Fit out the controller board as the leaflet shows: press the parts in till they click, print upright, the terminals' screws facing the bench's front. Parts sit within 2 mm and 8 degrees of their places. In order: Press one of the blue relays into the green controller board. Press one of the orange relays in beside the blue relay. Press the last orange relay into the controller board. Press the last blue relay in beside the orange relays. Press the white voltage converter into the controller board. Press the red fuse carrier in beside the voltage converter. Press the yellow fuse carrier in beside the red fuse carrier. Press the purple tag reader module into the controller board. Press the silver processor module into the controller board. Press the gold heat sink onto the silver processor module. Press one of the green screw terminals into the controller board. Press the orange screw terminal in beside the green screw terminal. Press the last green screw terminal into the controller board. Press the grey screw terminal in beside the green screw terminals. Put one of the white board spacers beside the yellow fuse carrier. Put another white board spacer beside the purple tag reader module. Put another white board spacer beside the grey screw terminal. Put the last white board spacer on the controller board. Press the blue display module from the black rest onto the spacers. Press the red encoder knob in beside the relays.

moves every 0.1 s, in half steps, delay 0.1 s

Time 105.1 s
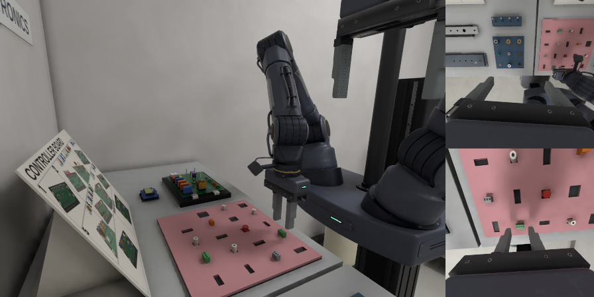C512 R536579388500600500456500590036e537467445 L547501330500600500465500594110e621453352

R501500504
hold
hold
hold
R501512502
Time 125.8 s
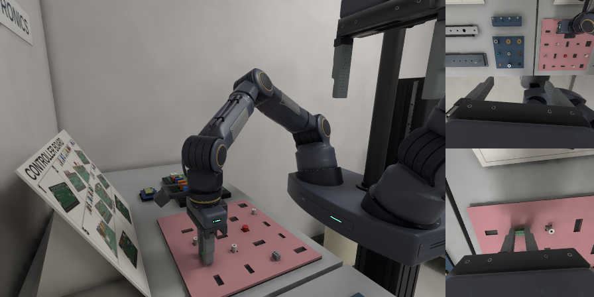C512 R489587365500600500456500590019e520495429 L547501330500600500465500594110e621452352

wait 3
R501484502
R499468504
R501454516
R501452535
R499454561
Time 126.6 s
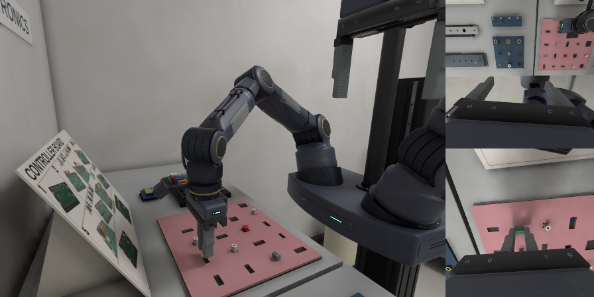C512 R489582366500600500456500590019e521492431 L547501330500600500465500594110e621452352

R498460583
R497466600e499446585
R498472610500500500500e500450590
R497478613
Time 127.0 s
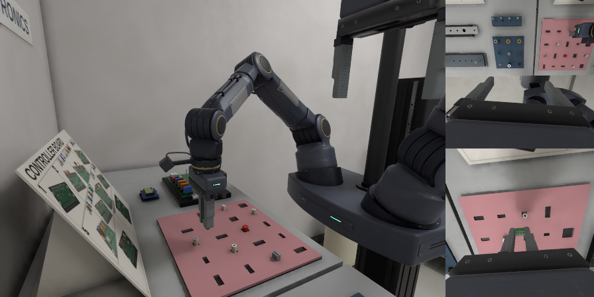C512 R488573381500600500456500590019e521481445 L547501330500600500465500594110e621452352

R498482614
R498486614
R500490614
R498494614
